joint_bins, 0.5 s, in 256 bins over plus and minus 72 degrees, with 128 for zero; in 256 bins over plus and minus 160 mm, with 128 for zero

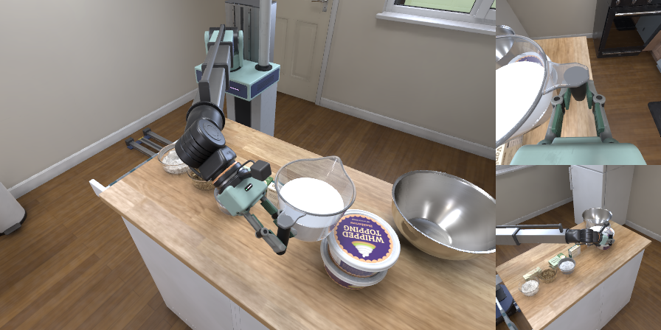R joints -37 97 260 278 46 -63 121, 845 791 221, 3 83 -55, 100 -4 0, 26. Torso joints 644. Camera 1113 910 655, -60 -44 -67, -58 81 -1

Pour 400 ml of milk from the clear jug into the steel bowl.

114 130 124 123 102 149 154 1 128
